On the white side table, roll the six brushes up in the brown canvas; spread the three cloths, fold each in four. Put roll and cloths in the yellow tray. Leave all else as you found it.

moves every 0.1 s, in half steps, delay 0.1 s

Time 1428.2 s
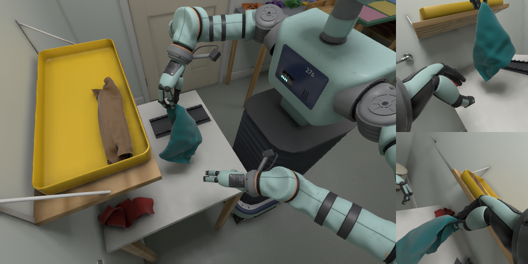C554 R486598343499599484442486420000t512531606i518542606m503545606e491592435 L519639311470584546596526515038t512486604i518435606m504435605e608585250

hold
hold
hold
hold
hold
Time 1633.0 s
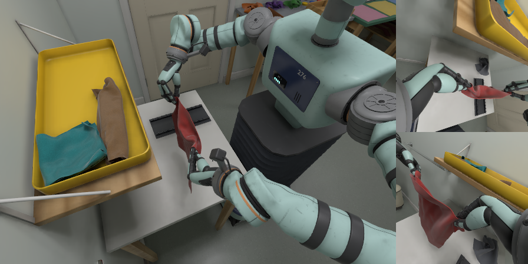C554 R485607357520591464423492437000t513534605i518541605m504539606e492614448 L503606311487525596565429527000t513456603i522461605m505456607e594575248

hold
hold
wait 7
R501498503 L503498499
R500482504 L503482499
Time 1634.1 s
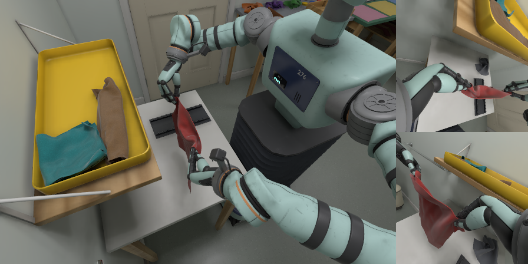C554 R485607357520591464423492437000t513534605i518541605m504539606e492614447 L503606311487525596565429527000t513456603i522461605m505456607e594575248

R501400503502500501500e467418486 L503400499
R502346501e456370476 L504346502
R504470502e492480494 L505470503
R503604504e530602512 L504604502
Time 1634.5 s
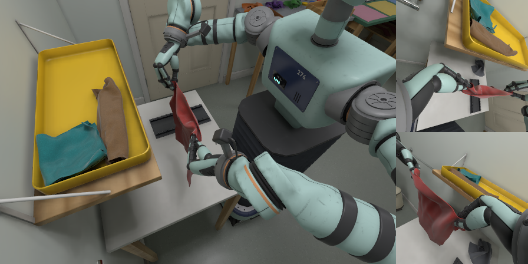C554 R485589357519591465423492437000t513534605i518541605m504539606e486598445 L503588310487525596565429527000t513456603i522461605m505456607e595567249

R499520502e506524501 L499520502
R500392500e474408485 L499392502
R505476503e495484497 L505478503
R507604504e530602512 L507604504
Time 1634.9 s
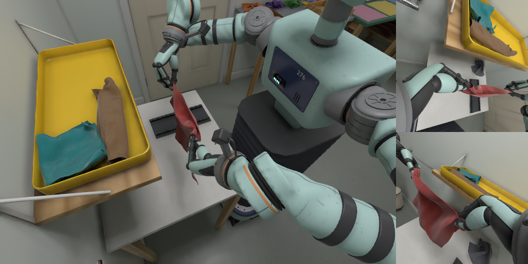C554 R484589357520591464423492437000t513534605i518541605m504539606e486598445 L502588310487525596565429527000t513456603i522461605m505457607e595567249

R502520501e504526500 L501518503
R500392500e474408485 L497390501
R503476504e496484498 L504478502
R504620504e538614514 L507622504
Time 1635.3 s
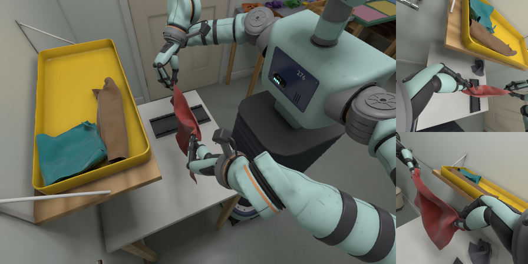C554 R485589357520591464423492437000t513534605i518541605m504539606e486599445 L503587310487525596565429527000t513456603i522461605m505457607e595568249

R502616501 L504616502
R500540500 L500540500
hold
hold
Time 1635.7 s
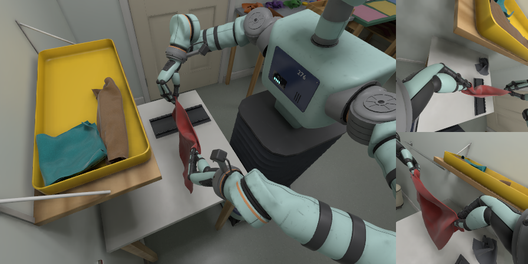C554 R485607358520591464423492437000t513534605i518541605m504539606e492615447 L503606310487525596565429527000t513456603i522461605m505456607e594575248

hold
hold
hold
hold
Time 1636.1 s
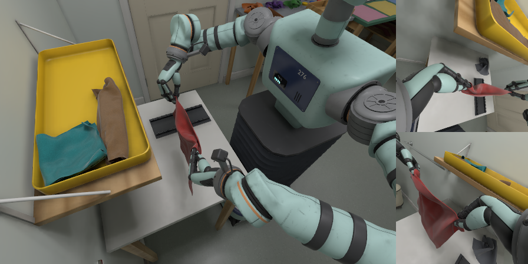C554 R485607358519591464423492437000t513534605i518541605m504539606e492615447 L503605311487525596565429527000t513456603i522461605m505456607e595575248

hold
L501498503
L500498504
hold
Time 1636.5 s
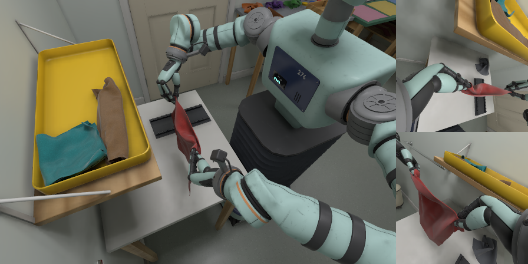C554 R485607358520591464423492437000t513534605i518541605m504539606e492615447 L503606310487525596565429527000t513456603i522461605m505456607e594575248

hold
hold
hold
hold
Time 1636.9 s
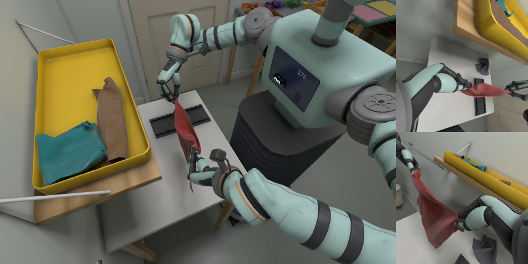C554 R485607358520591464423492437000t513534605i518541605m504539606e492615447 L503606311487525596565429527000t513456603i522461605m505456607e594575248

hold
hold
hold
hold
